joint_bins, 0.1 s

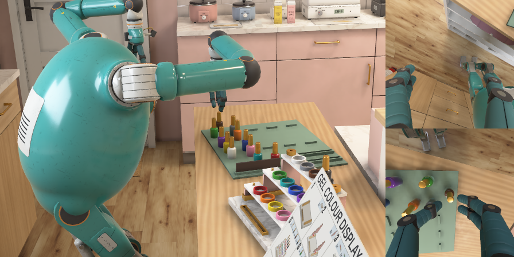R joints 106 28 -66 90 86 -94 2, 462 67 108, 1 6 -100, 15 99 6, 29, tips 0 -23 146, 12 23 147, -12 23 147. L joints 121 125 -75 143 -60 95 -44, 265 349 218, 0 0 -100, 0 -100 0, 126, tips 0 75 145, 12 -74 147, -12 -74 147. Torso joints 415. Base. Camera -430 -1718 750, 38 86 -34, 91 -42 -4

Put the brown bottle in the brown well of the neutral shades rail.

126 128 125 128 127 131 128 39 128 130 128 128 126 128 128 127 128 128 128 128 128 128 128 128 255 128 128 128 128 128 128 128 128 128 128 128 128 128
